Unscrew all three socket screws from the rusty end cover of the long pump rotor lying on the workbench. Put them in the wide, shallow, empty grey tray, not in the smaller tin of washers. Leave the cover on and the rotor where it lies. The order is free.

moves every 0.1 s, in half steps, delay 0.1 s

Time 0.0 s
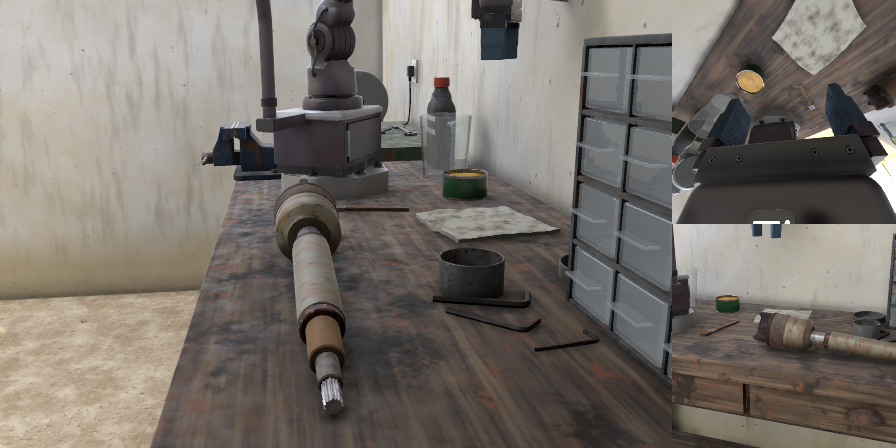C515 R569507542500600500457500410094e518428588

hold
R494502499500502500500
R485506493500506500500
R469512487500512500500
R450520481502516500500
R433526474502522502500
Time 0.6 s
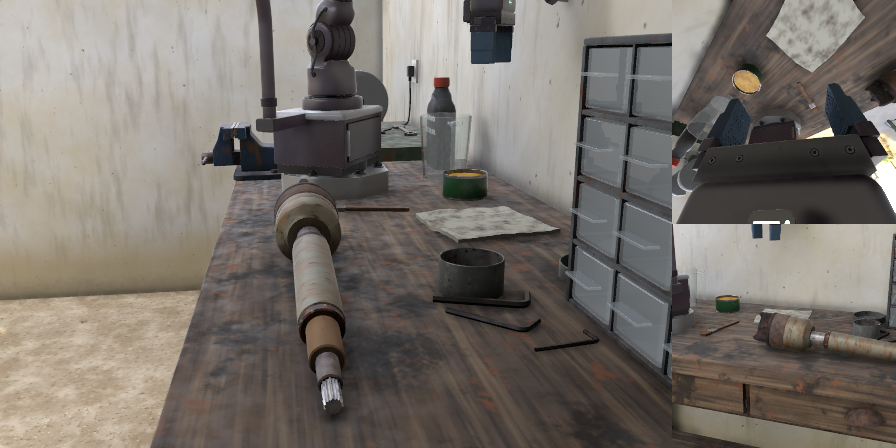C515 R562510539500600501450501413094e516427587

R423530467502528502500
R416532466502530502500
R415534468502528502500
R417534468502528502500
R416532466502530502500
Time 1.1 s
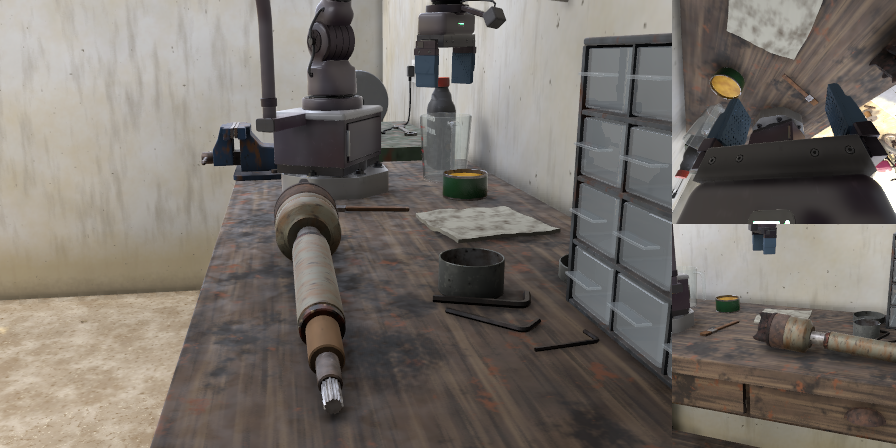C515 R540519530499600503428501430094e512427584

R414532466502530502500
R416534466502528502500
R416534466500528502500
R416532466500530502500
R417532468502530502500
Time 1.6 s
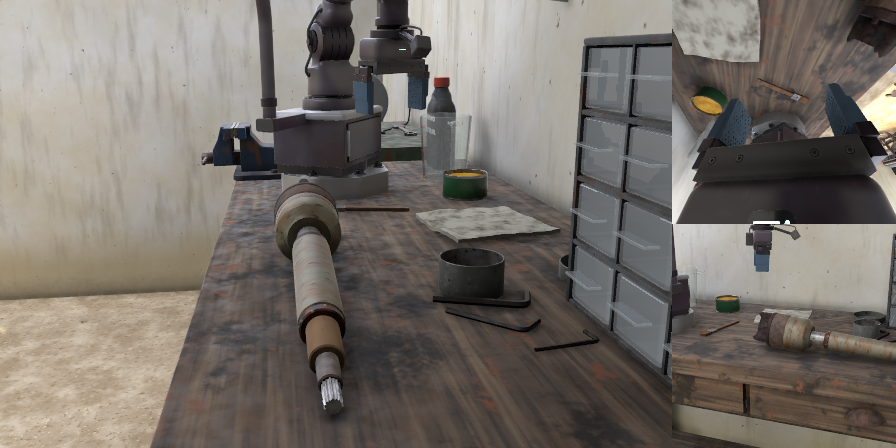C515 R519528521499600505413501451094e510430576

R417532468502528502500
R416534466502528504500
R416534466502530502500
R421530469500528502500
R431526472500524502500
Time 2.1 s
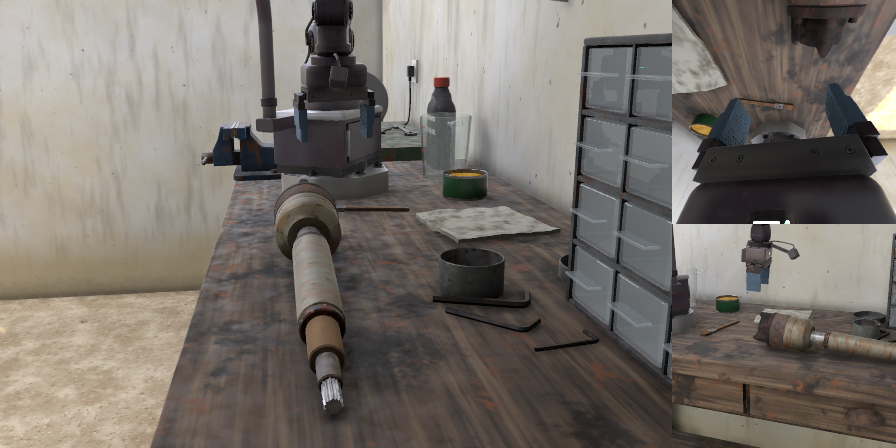C515 R495537512499600508403501477094e506436564

R450520479500518502500e491524469
R467514487500512502500e502518480
R483506494e503510490
R494502497
R498500500500500500500
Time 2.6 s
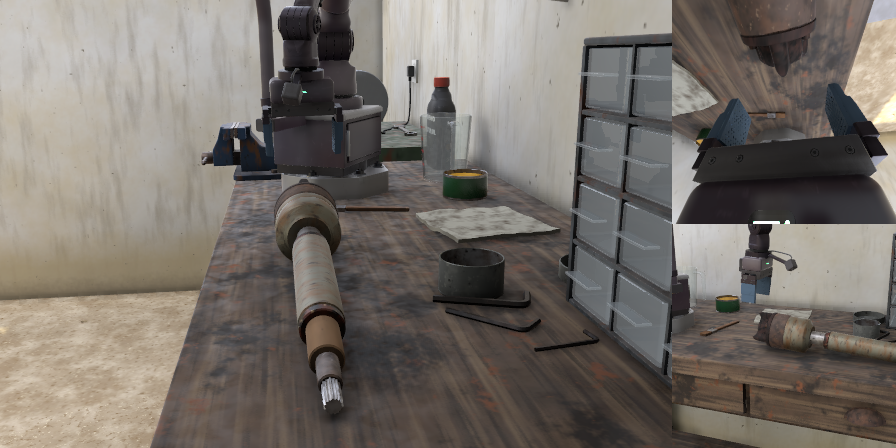C515 R485541508499600508401500489094e504442556

R500500500
hold
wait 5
R504502500501500506460
R510504497499500514460
R518508494496498524460
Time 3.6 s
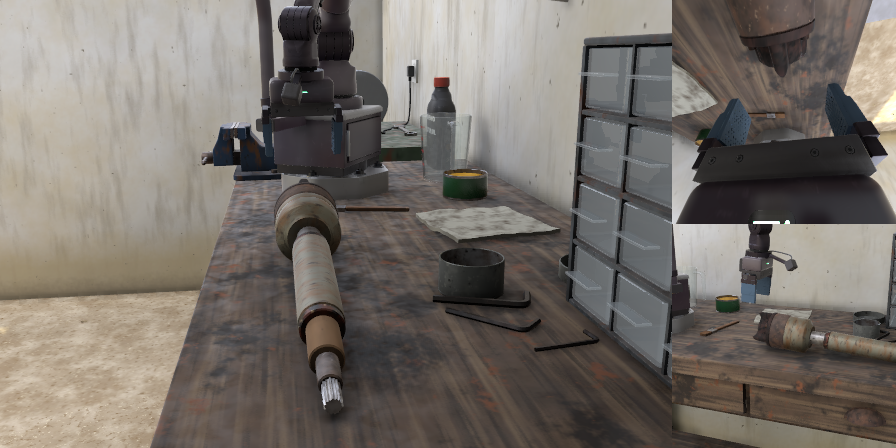C515 R486541507496600508401497489077e506442556

R522510494495496535466
R529512491496496545500
R533514489497496551500
R533516489495494553500
R529518491495494553500
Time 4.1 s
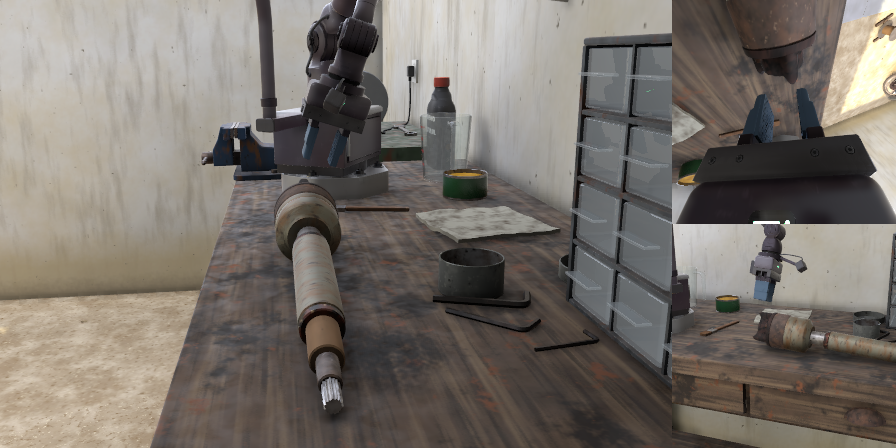C515 R492544505463593504408463487032e525449557

R526522494495496551500
R522524494493496551500
R516524495494496547500
R512524497496496539500
R508518499497498528500
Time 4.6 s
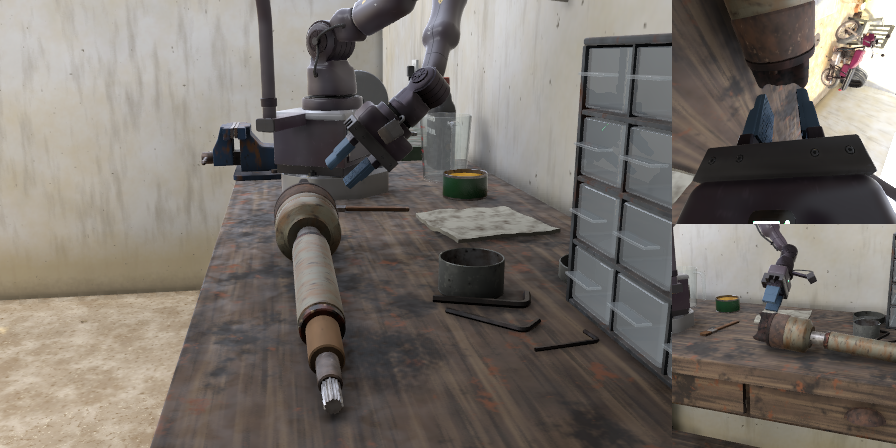C515 R499551503421562496439422487032e552475562

R506512499498498518500
R502506500
hold
hold
hold
hold
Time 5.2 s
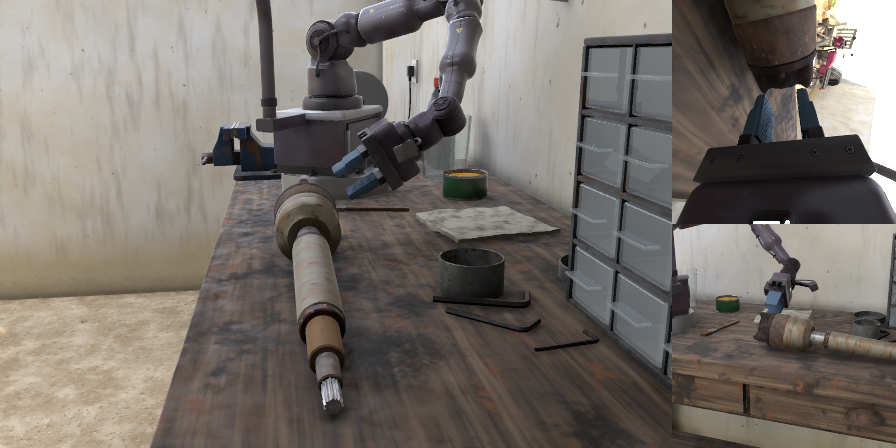C515 R500553503415552494449415487032e555480563

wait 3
R492504499500500500486
R484510496
R478514496502502500500
R476514496
R478512496
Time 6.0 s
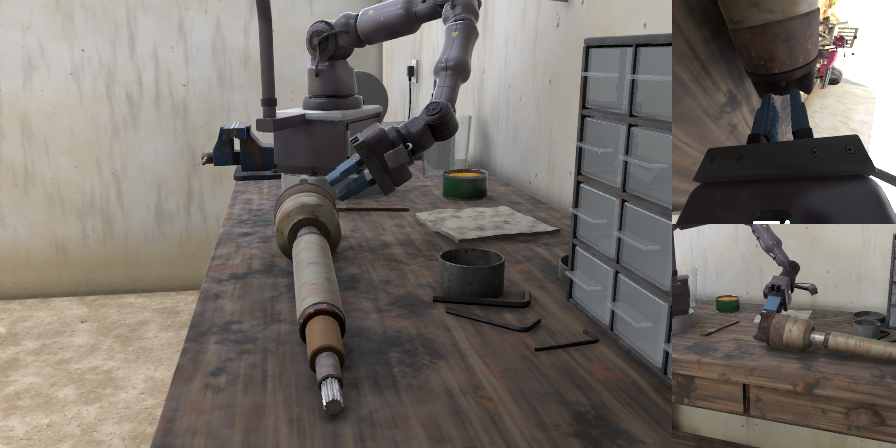C515 R496556503415552496449415487018e553482560

R484510498
R490508497
R494504499
hold
hold
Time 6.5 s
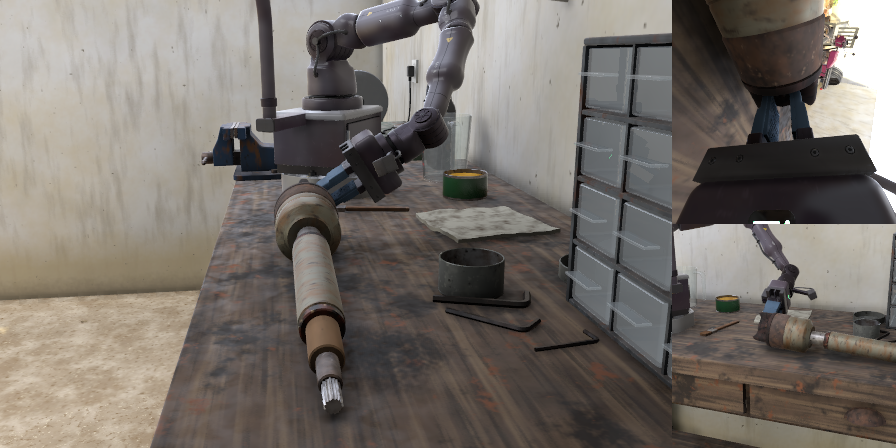C515 R493557502415552496449415487018e552484559

hold
R500500500500500500483
hold
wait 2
R498500498500500496500
R494498499499500492500
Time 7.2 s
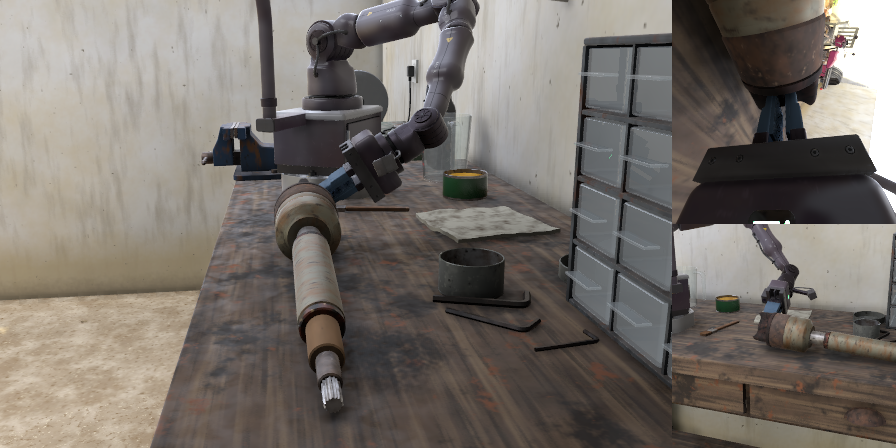C515 R493557502415552496449415487008e552484559

R490496497501498484500
R484494498504500476500
R478494496503500470500
R474492496503498464500
R473494494505500463500
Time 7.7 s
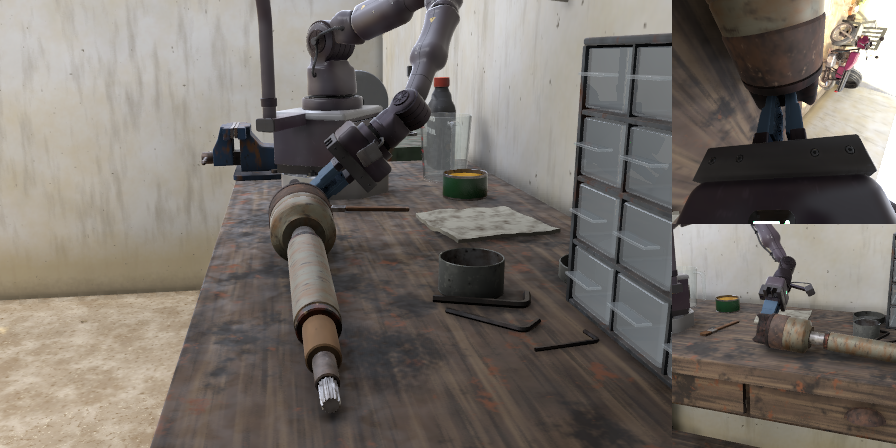C515 R489556502426567497434426486008e546473556

R473494494505500467500
R480496496504498474500
R486498495502498482500
R492498497501500490500
hold
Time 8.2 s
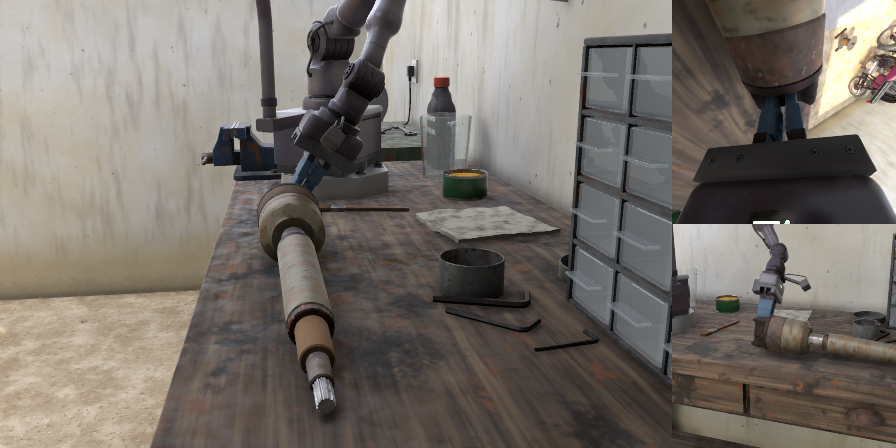C515 R483554501448585499416449483008e529460550

hold
hold
R500502498499498512500
R498500498496496524500
R498500498497498528500
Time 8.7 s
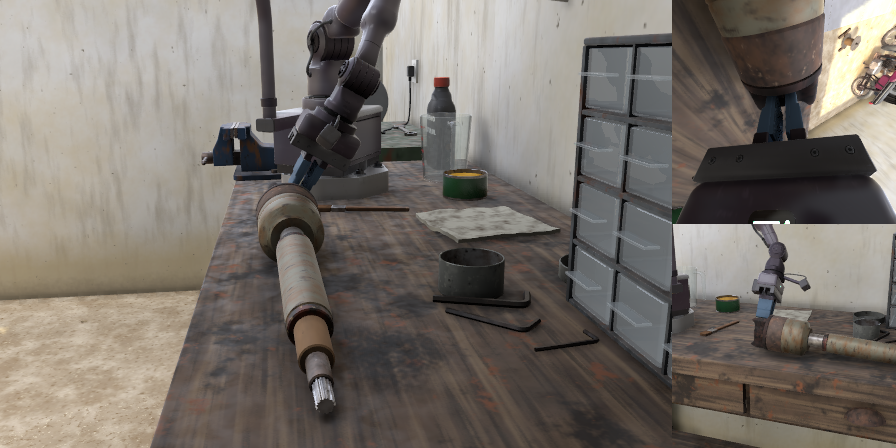C515 R483554501447585499416448483008e529460550

R496500498496498524500
R498500498496498522500
R496500498498498522500
R498500498498498522500
R498500498496498522500
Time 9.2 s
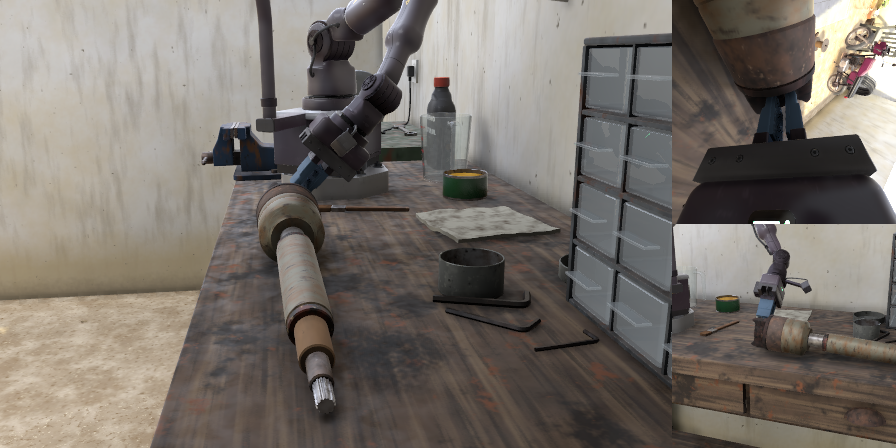C515 R483554501431572496429431483008e540468553

R498500498496496522500
R498500498498498520500
R498500498497498514500
hold
hold
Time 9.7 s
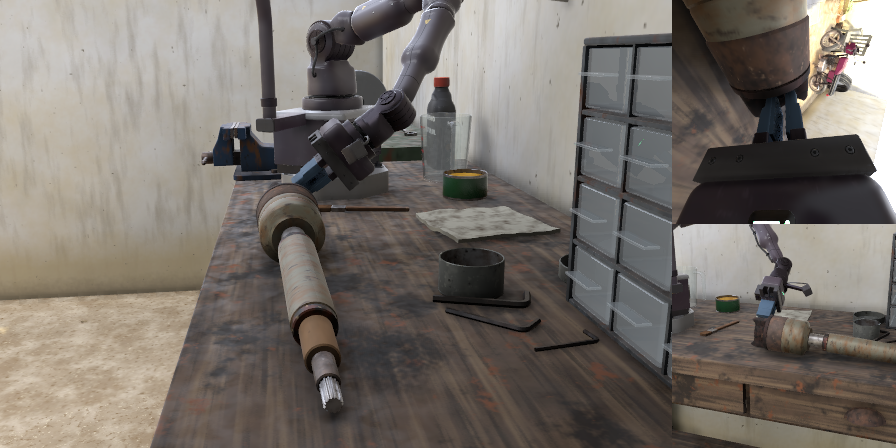C515 R483554501420560493442420484008e547476556

R498498498501500492510
R500498498502502478509
R502500502506506455500
R502500502510506435500
R502498500511506425500
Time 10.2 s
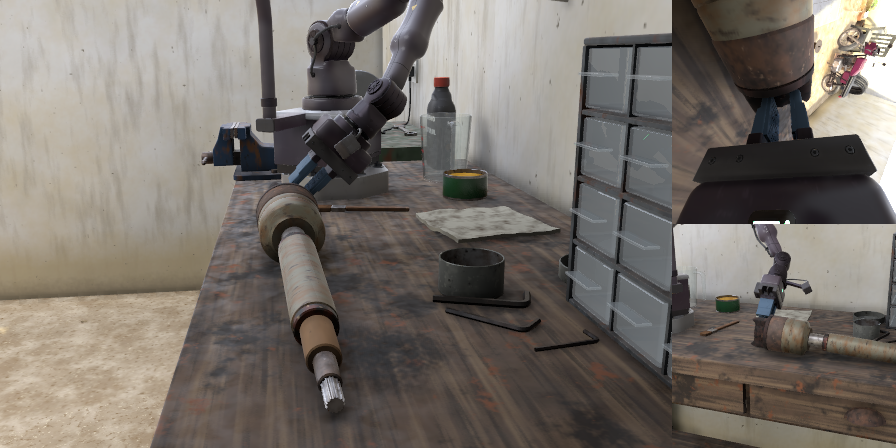C515 R483554501433574497427433483017e539467553

R502498500509506429500
R500500498507504445500
R500502498505504463500
R500502500502502482500
hold
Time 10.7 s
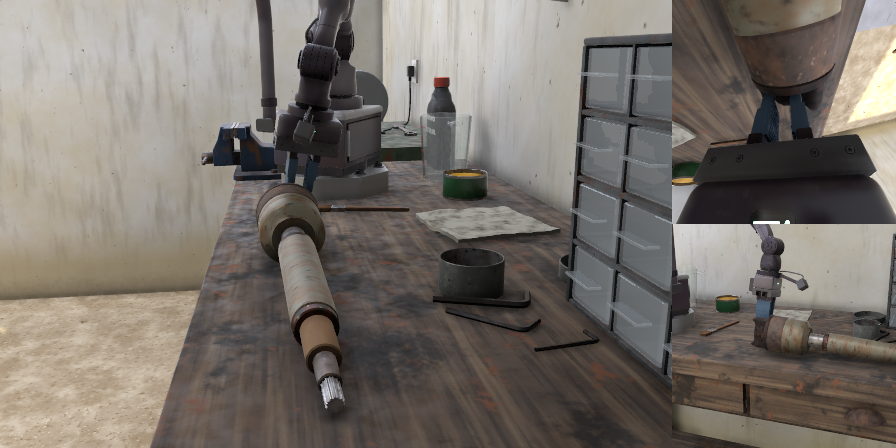C515 R483554501484599506402485484017e505452548

hold
R498500500499500514483
R498500500497498530500
R498502500494496545500
R498502500491494555500
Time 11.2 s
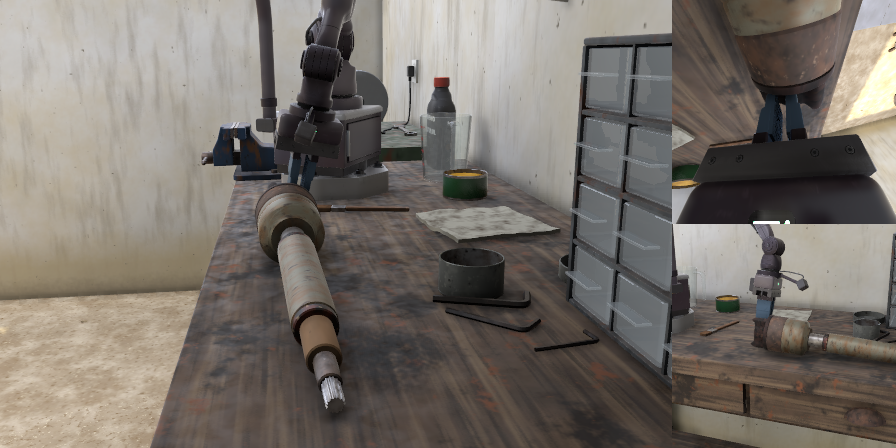C515 R483554501470595504406471483009e516454549

R498502502492494561500
R498502500492494565500
R498500500492494565500
R500500500491494557500e594606533
R500500500495496535500
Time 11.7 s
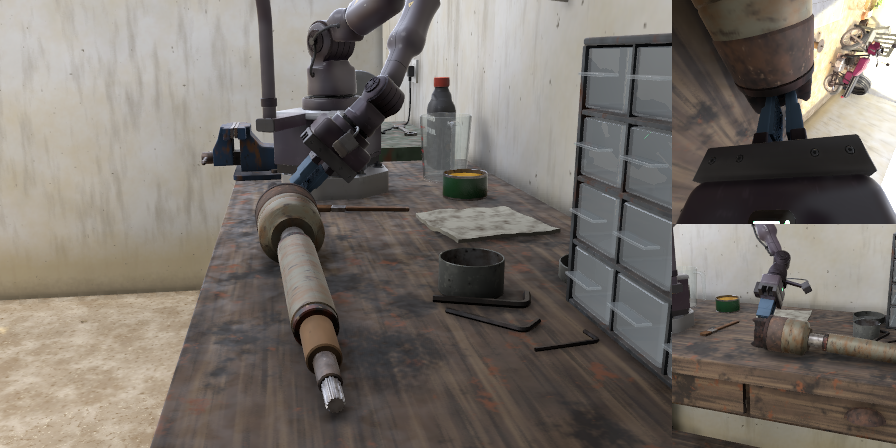C515 R483554501426567495435426484009e543471554

hold
hold
R500500500501500488510
R500500500504502474508
R500500502509506449500
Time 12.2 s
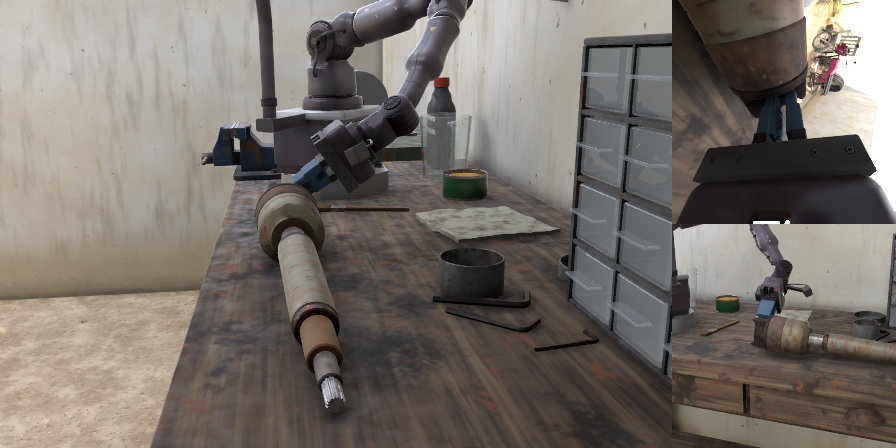C515 R483554501420560493442420484018e546475555

R502500502511508429500
R502500500511506421500
R502500500511506423500
R500500498507504441500
R500500498504504461500
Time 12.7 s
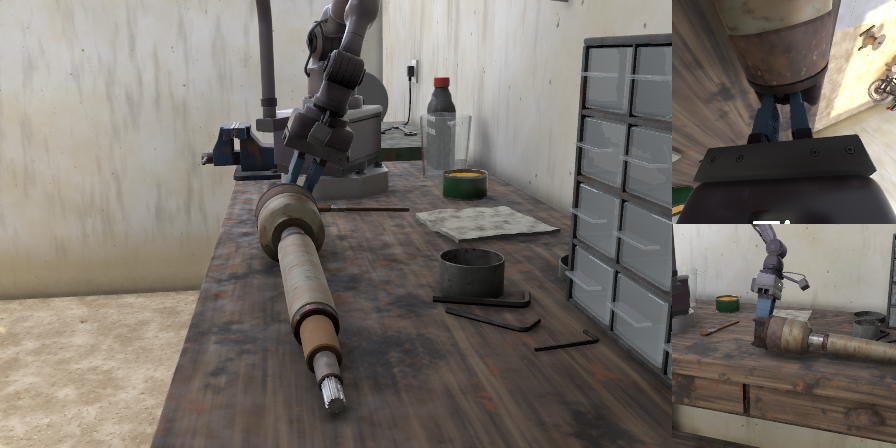C515 R483554501473596504405474483017e510452548

R500502500502502482500
R500500500501500494500
hold
hold
R498502500498498516483
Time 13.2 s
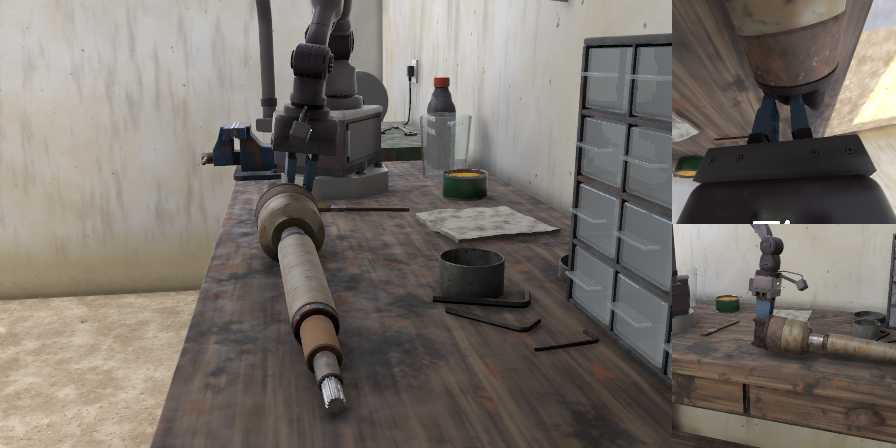C515 R483554501485599506402487484017e505452548

R498502502495498537500
R498502502492496561500e605530508
R496502502490494581500e638560515
R498502502488492589500e659600525
R498500502488492585500
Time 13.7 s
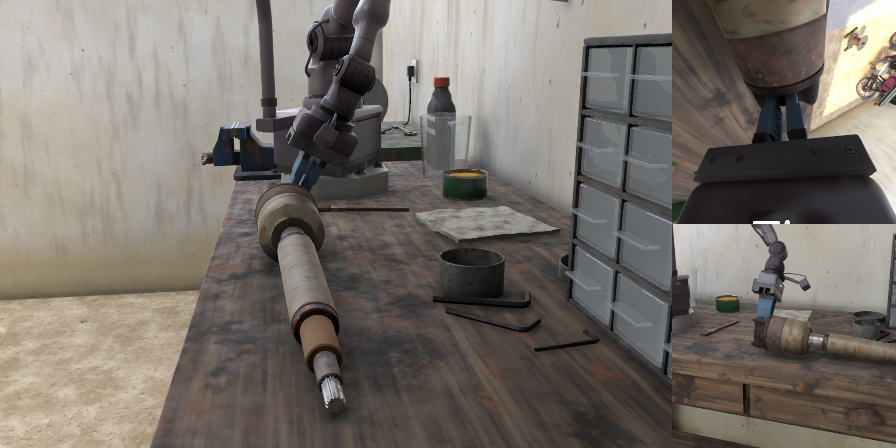C515 R483554501445584499418446483009e527459550

R498498500493496553500
R498498500498498518500
hold
R498500500500500502500
hold
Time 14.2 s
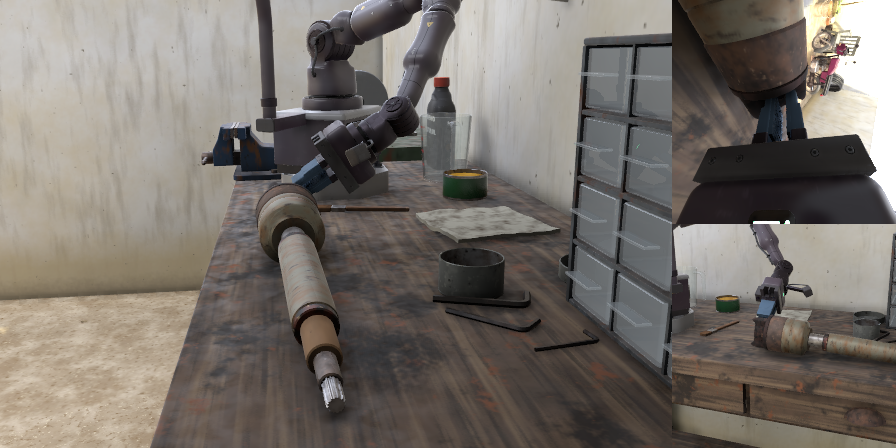C515 R483554501417555492447417485010e546476555

hold
R500498502501500488510
R502498502505502469507
R502502502509506443500
R502500502513508420500
R502498500514508410500e341412479
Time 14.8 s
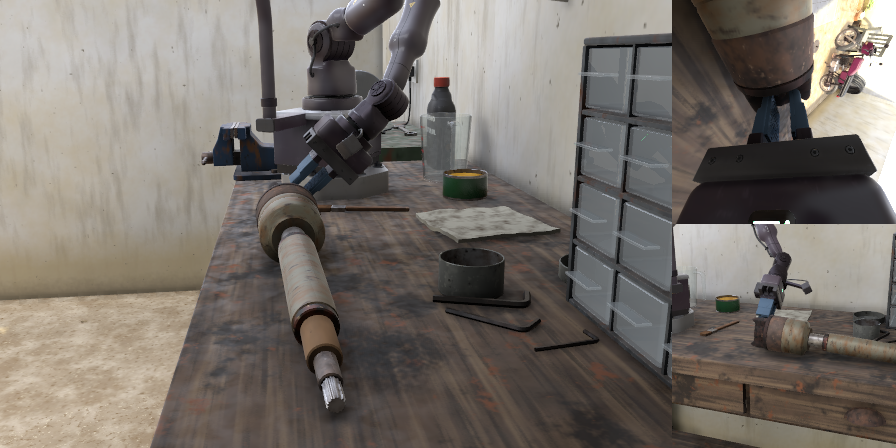C515 R483554501432574497428433483017e536465552

R500498498512508413500e360452485
R500500496507506429500e396482488
R502500498505502451500e435498490
R502502500504500476500
R500502500
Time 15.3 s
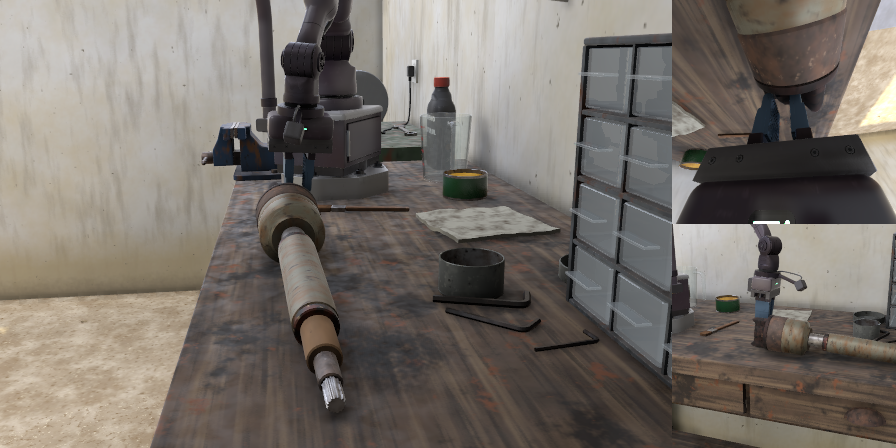C515 R483554501495600508401497485017e503452547

hold
R500502500500500500500
hold
R500502500500500502484
R500502500498498518500
R498504500496496541500
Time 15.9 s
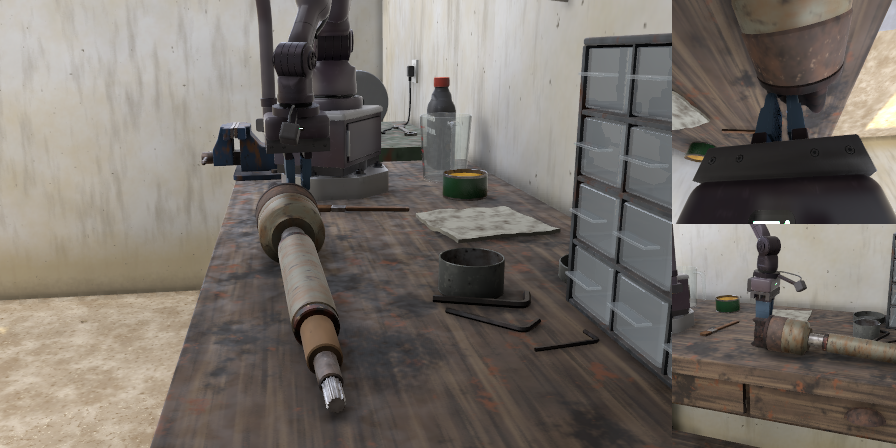C515 R483554501497600508401498485010e502452547

R498506502492494569500e612522512
R496506502487492594500e642550517
R498506502486490604500e663594523
R498504502486490606500e657634530
R500502500491494575500e597608523
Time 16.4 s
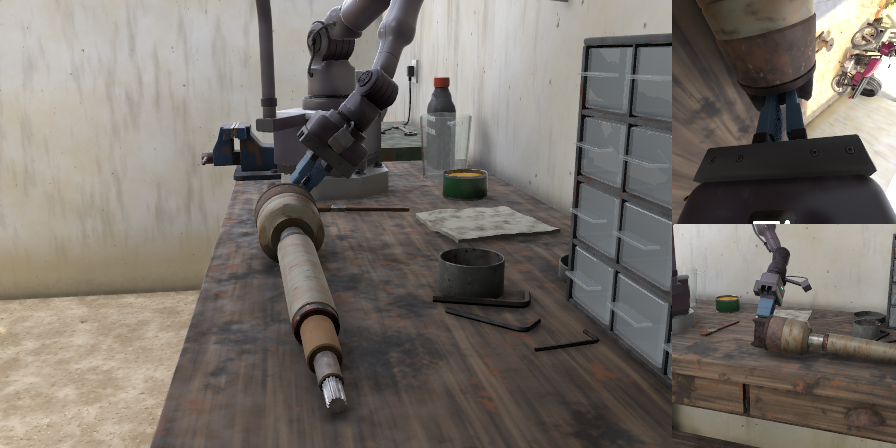C515 R483554501421561493440421484009e543471554

R498502500497496530500
hold
R498502500500500500500
R500502500500500500510
R500502500501500490508
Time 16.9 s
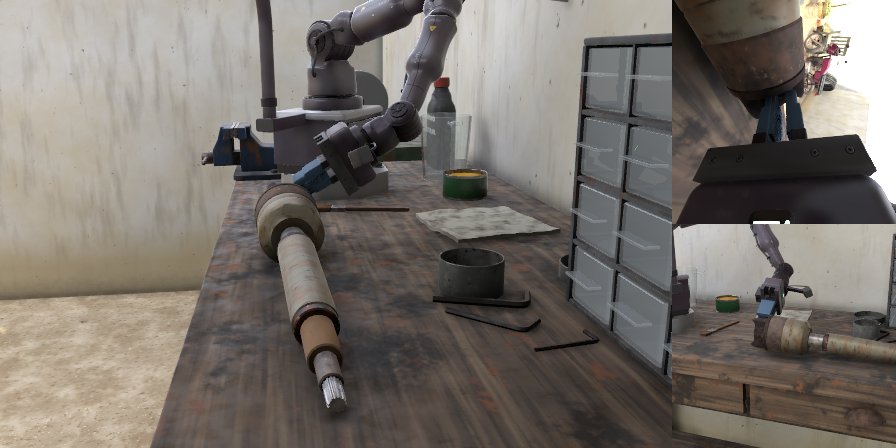C515 R483554501414550491452414485014e547477555

R500500500504502474500
R500500502509506447500
R502500502512508418500
R502500502515508404500e339400477
R500500500513508404500e348440484
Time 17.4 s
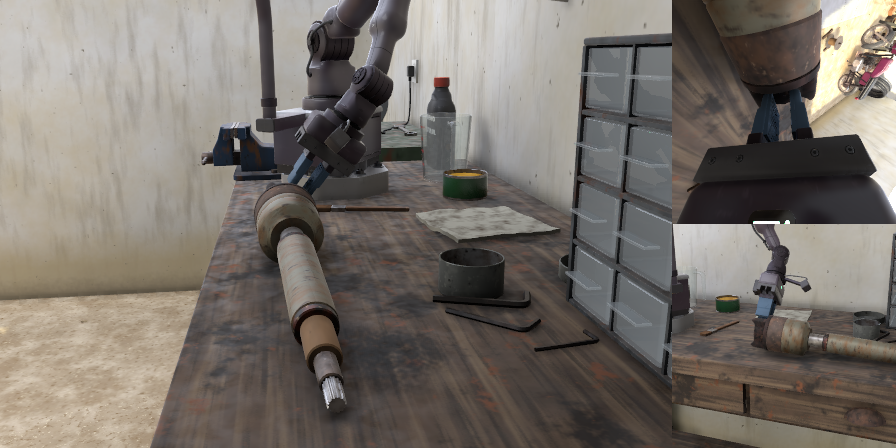C515 R483554501455589502412456483017e520455549

R500498496509506421500e382472489
R502498496505504443500e427494491
R502502500503502470500e465504493
R500502500503500490500
hold
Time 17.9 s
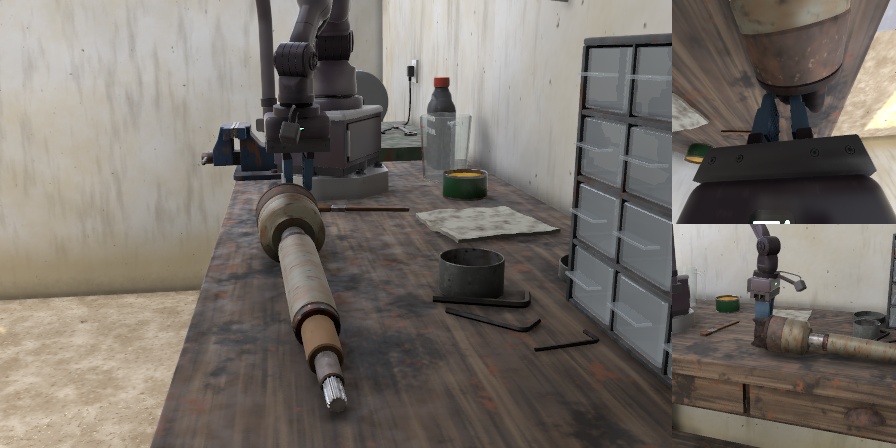C515 R483554501499600508401500485017e502452547

R500502500500500500500
hold
R500502500500500500483
R498502502499498514500
R498502502495498535500
R498504504492496563500e603518510
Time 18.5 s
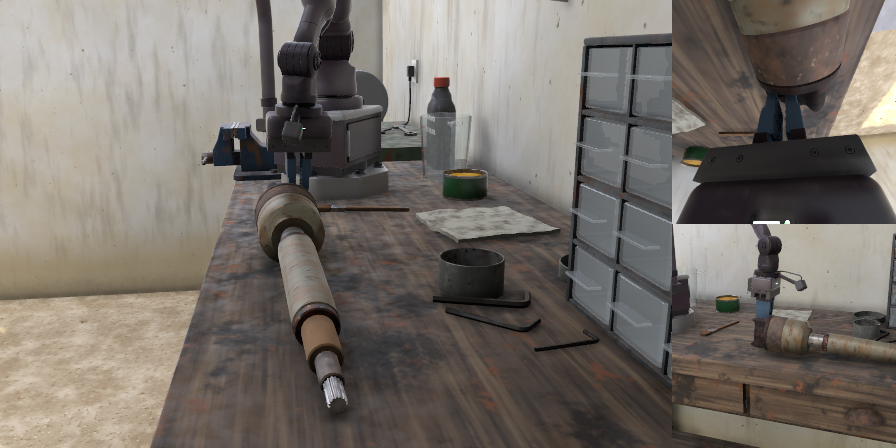C515 R483554501491599507402492484008e504452547

R498504504490492589500e638544515
R498506504487492602500e661586521
R496504504486492606500e664630531
R498502502490492583500e611618526
R498502502496496541500
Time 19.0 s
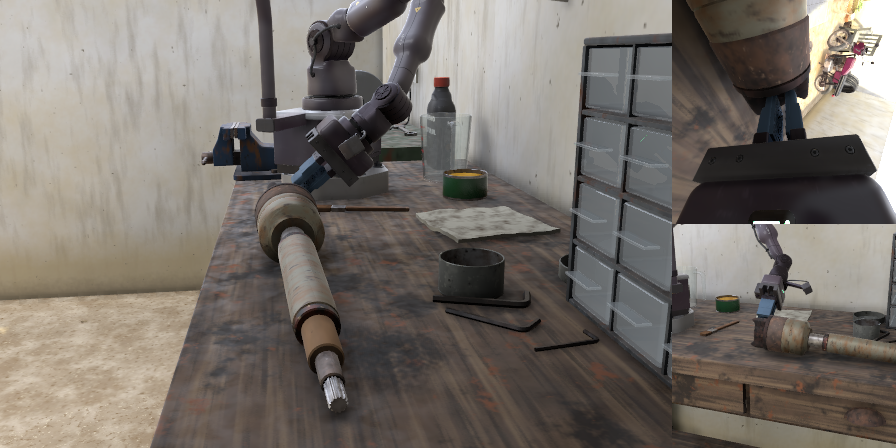C515 R483554501419558492444419485008e542470553

hold
hold
hold
R500502502503502486510
R500502502507504465509
R500502502510506437500
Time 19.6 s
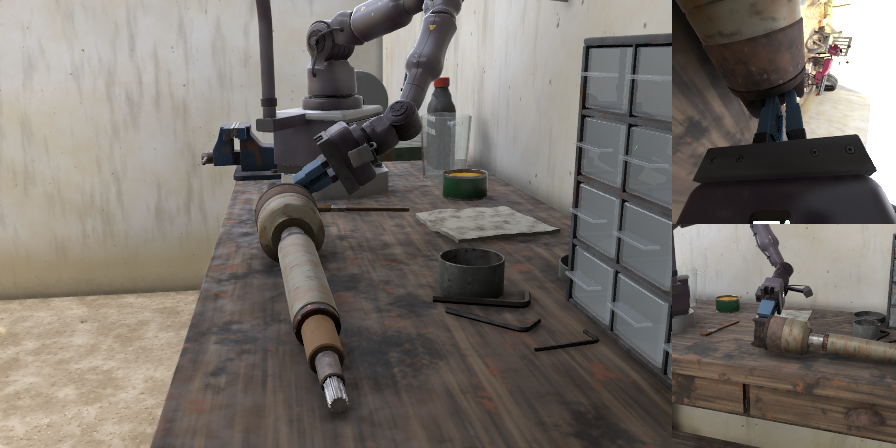C515 R483554501416553492448416485017e546475555

R502500502512508413500e353384472
R502496500513510404500e337408479
R500496498513508406500e354448485
R500498496509504427500e396480488
R502500496505502451500e439498490
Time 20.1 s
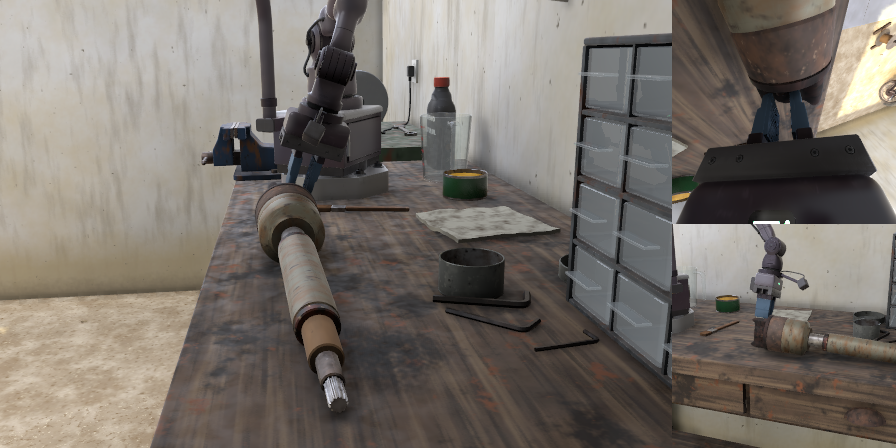C515 R483554501483598506403484484017e506452548

R502502500502502476500e471504495
hold
hold
hold
hold
R498502500502500500500
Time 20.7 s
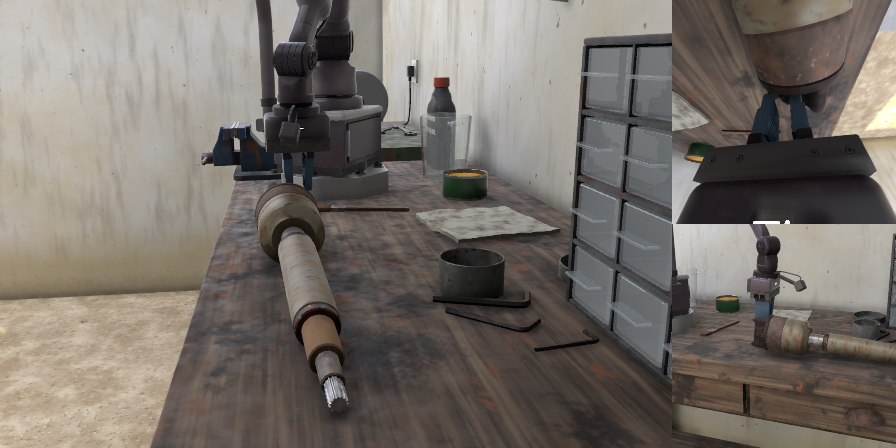C515 R483554501499600508401500485017e502452547

R498502502
hold
R500504502
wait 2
R500504502498498520483
R498504502496496543500
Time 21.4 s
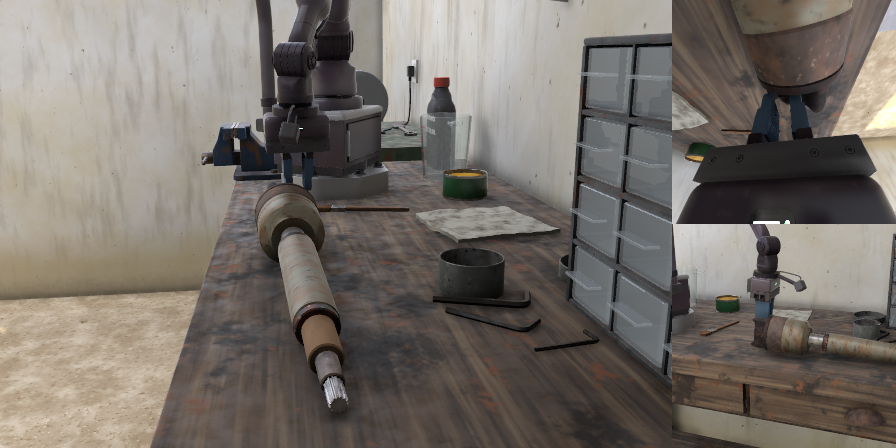C515 R483554501492599507401494484017e505452547

R498504504493494571500e616526513
R496504502487492596500e646554518
R500506504486492604500e665600527
R498502502486492604500e654636532
R500502500491494571500e591604524
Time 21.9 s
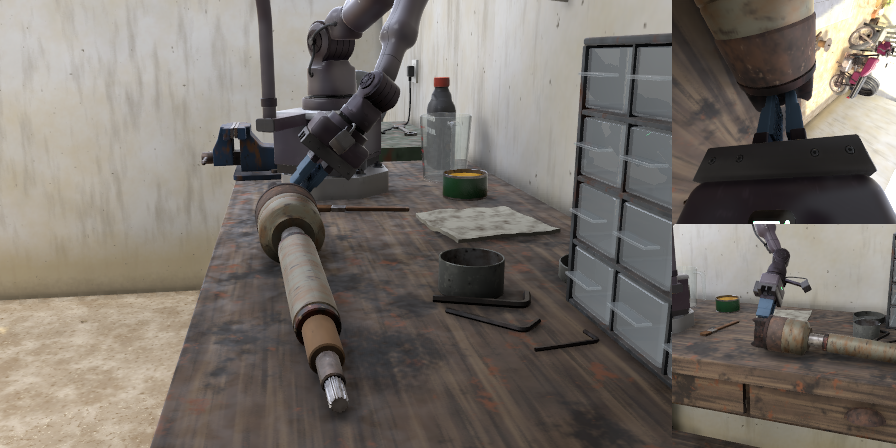C515 R483554501426568495434427484009e536464552

R498500500496496526500
R498500500500500504500
hold
hold
R500502500503500486510
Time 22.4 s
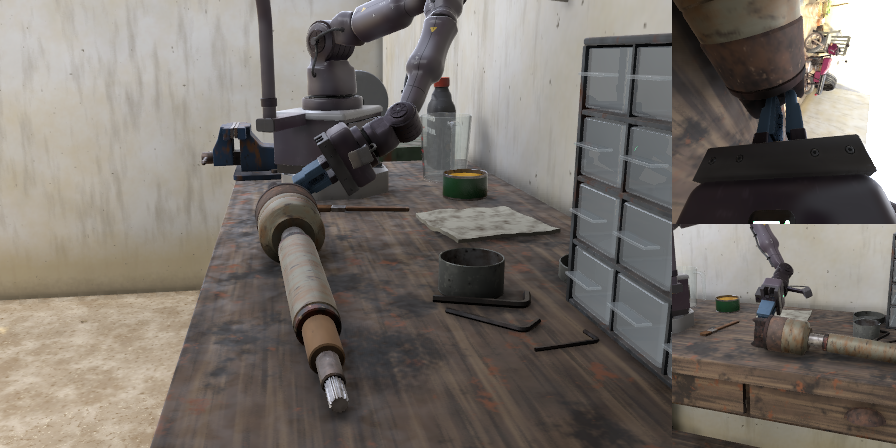C515 R483554501414550491452414485008e547478555

R500502502505502465509
R500502502510506437500
R502500502514508412500e351384470
R502498500513510404500e337408477
R500496498513508406500e354448484
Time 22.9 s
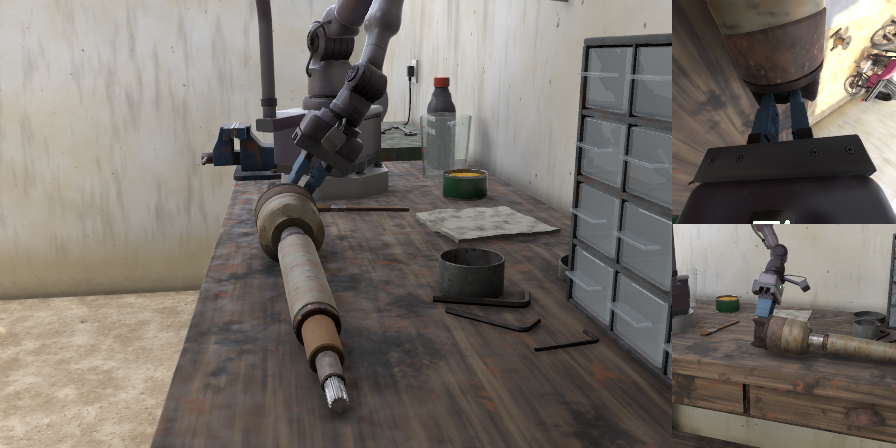C515 R483554502452588501414453483017e527459550

R500498496509506427500e394480488
R502500496505504451500e439498490
R502502500502500476500
R500502500
hold
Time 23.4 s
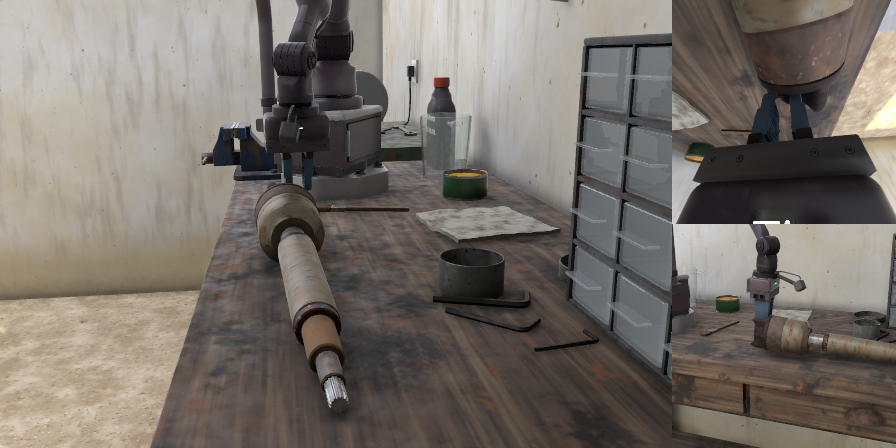C515 R483554501499600508401500484017e502452547

hold
hold
R500504500500500520483
R498504502496498545500
R500504504491494571500e618526513
R496504504489492595500e644554519
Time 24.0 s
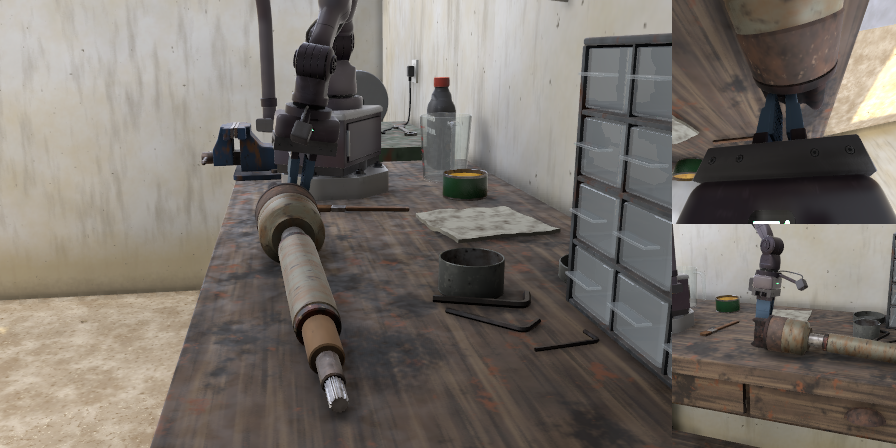C515 R483554501468595503406469483009e518455549

R498506504488490606500e665600525
R496504502486490604500e649632530
R498502500491492571500e586600520
R498502500497496528500e525540506
hold
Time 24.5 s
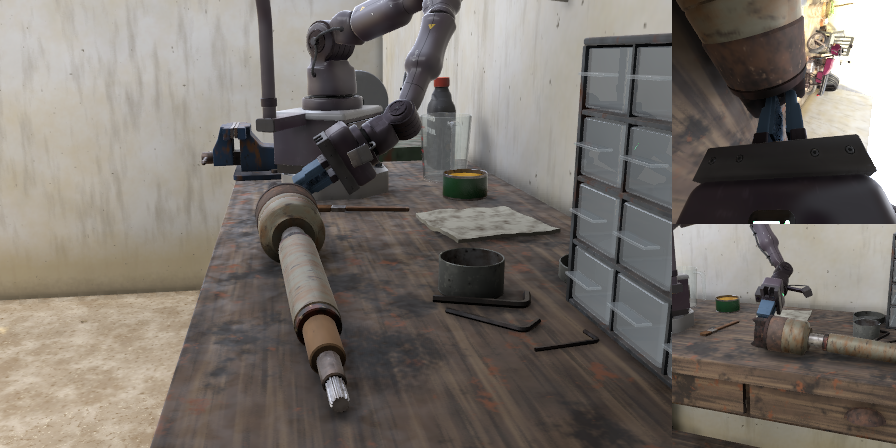C515 R483554501414550491452414485009e547477555

hold
R500502502503502486510
R500502502507504465508
R500500500510506437500
R502500500514508414500e353386474
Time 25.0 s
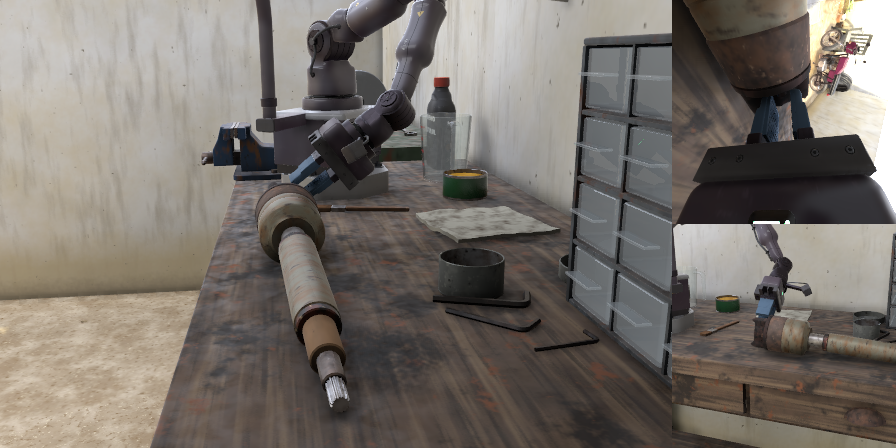C515 R483554501425565495436425484017e542471553

R502498500513508404500e340410481
R500498498511508407500e354448487
R500498496509506427500e397480490
R502500498505502451500e439498492
R502502500502500476500e473502494
